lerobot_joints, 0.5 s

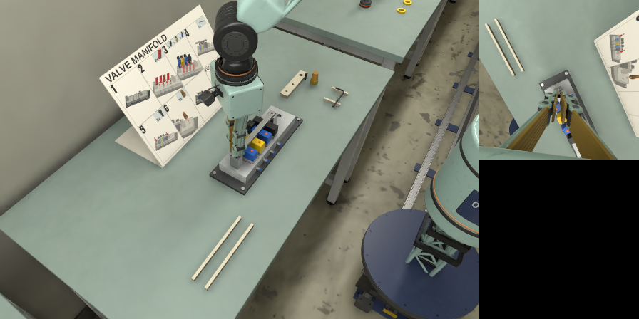R joints 57 37 103 0 39 156, 447 -640 997, 0 0 -100, -55 -83 0, 8. Torso joints 151. Camera 969 -280 1733, -52 -35 -78, -56 83 0
{"j1.pos": 57.0, "j2.pos": 37.2, "j3.pos": 103.3, "j4.pos": 0.3, "j5.pos": 39.3, "j6.pos": 156.3, "grip.pos": 4, "t1.pos": 151.5}

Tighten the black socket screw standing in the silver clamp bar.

{"j1.pos": 56.9, "j2.pos": 37.3, "j3.pos": 103.3, "j4.pos": -0.3, "j5.pos": 39.5, "j6.pos": 167.9, "grip.pos": 13, "t1.pos": 151.4}
